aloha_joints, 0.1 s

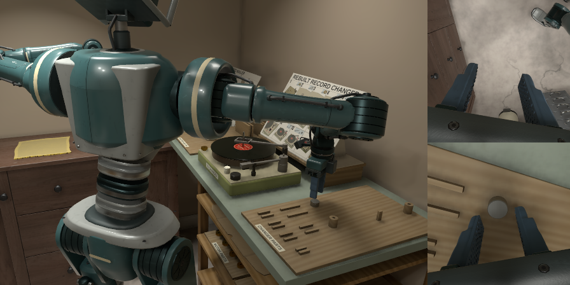R joints 73 83 -95 105 -98 69 -52, 369 -440 60, 0 0 -100, 97 -26 0, 39. L joints 127 85 -115 132 -79 97 -20, 309 330 252, 0 0 -100, -92 -39 0, 50. Torso joints 493. Base. Camera -667 -520 583, 87 36 -35, 39 -92 1
[2.218, 1.477, -1.999, 2.306, -1.384, 1.688, -0.344, 0.46, 1.270, 1.445, -1.666, 1.828, -1.711, 1.200, -0.900, 0.36, 0.493, 0.000, 0.000, 0.000]

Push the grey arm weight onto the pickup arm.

[2.217, 1.477, -1.999, 2.306, -1.384, 1.688, -0.344, 0.46, 1.243, 1.425, -1.679, 1.811, -1.725, 1.163, -0.891, 0.36, 0.493, 0.000, 0.000, 0.000]
